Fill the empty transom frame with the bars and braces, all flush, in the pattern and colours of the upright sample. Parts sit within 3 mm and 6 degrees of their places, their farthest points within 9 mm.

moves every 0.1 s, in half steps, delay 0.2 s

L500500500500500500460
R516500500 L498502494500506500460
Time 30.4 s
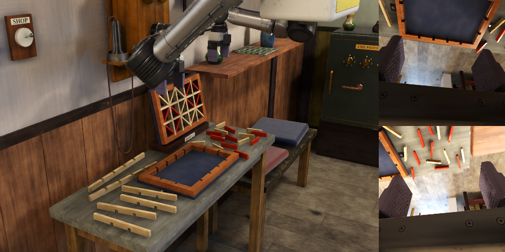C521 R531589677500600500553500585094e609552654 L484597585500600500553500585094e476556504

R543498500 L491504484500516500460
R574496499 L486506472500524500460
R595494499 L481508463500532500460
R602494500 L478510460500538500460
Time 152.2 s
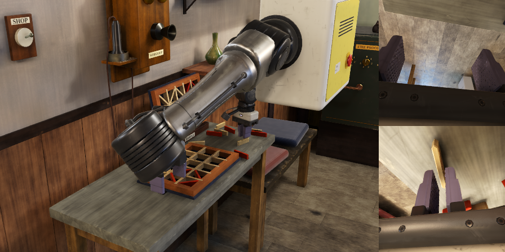C521 R557663643500600500434500575018e621574670 L486638499501600501552499585094e481576418

R496518496
R499524499
R500518500
hold
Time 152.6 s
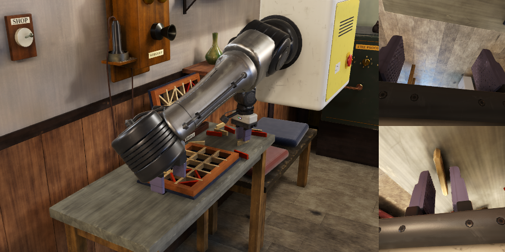C521 R556665641500600500434500575024e619576669 L486638499501600501552499585094e481576418

hold
hold
R500498500500500500476
hold
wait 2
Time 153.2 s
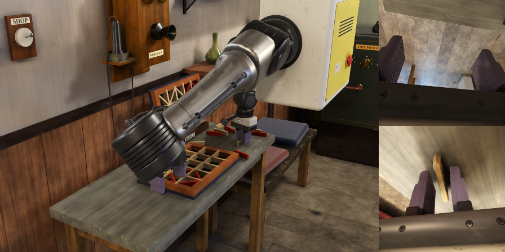C521 R556668641500600500434500575024e619577669 L486638499501600501552499585094e481576418

hold
hold
hold
hold
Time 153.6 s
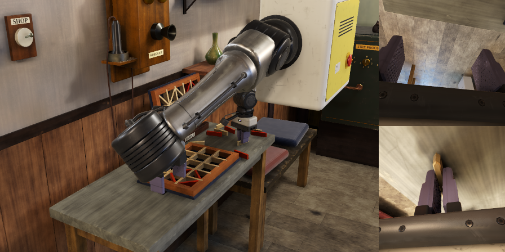C521 R556667641500600500434500575007e619577669 L486638499501600501552499585094e481576418

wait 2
R500470500
R496444498e508470509
R478442485500504500500e490478509
R457460466500510500500
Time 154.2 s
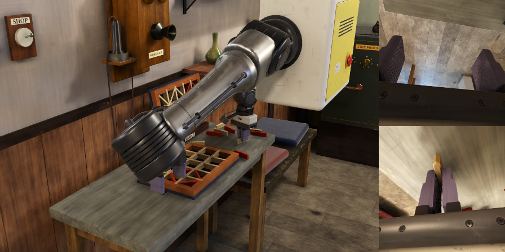C521 R555663641500600500434500575007e619576669 L486638499501600501552499585094e481576418

R432478445500514500500
R419490436500516500500
R413496432500518500500
R415498434500518500500
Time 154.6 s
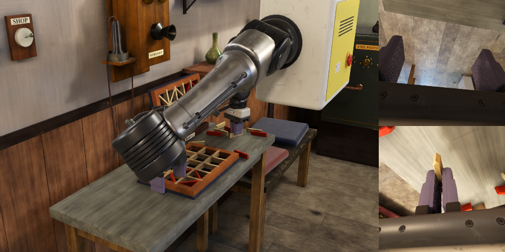C521 R545656633500600500440500580007e613576670 L486638499501600500552499585094e481576418

R418500434500518500500
R415500434500518500500
R415500434500516500500
R416500433500516500500e406530458
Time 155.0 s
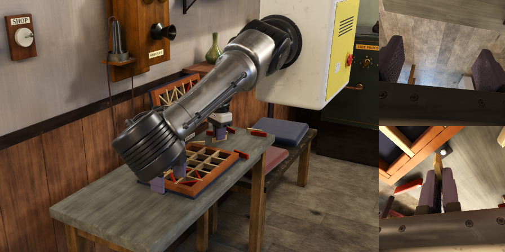C521 R527656619500600500451500587007e593587666 L486638499501600500552499585094e481576418

R416500433500518500500e408526453
R416500433500518500500e413524447
R415502434499518501500e416522441
R419504436500516503500
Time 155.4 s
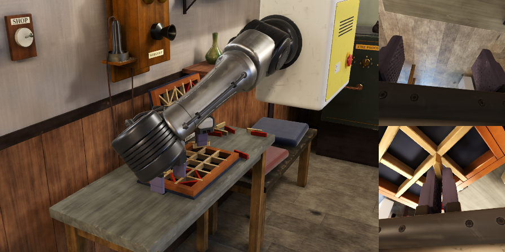C521 R509656605501600500463500593007e573594657 L486638499501600500552499585094e481576418

R428508443501514501500
R442512453500512500500
R463516471500508500500
R484516488500506500500
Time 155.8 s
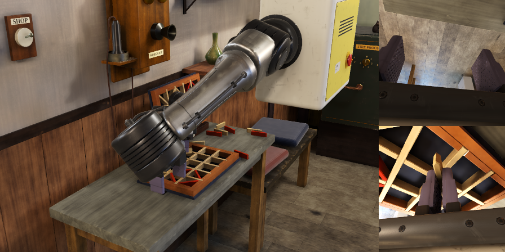C521 R492657592500600500474500596007e557598644 L486638499501600500552499585094e481576418

R496510498
hold
hold
R500500500
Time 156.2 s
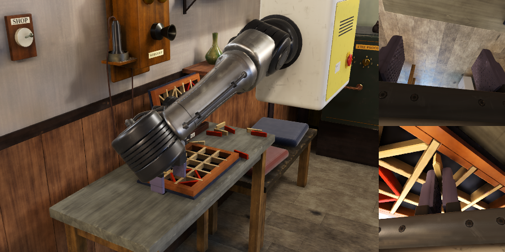C521 R489660589501600500477500597007e552600638 L486638499501600501552499585094e481576418

hold
R501504501
R501508501499498501500
R501510501
R500510500
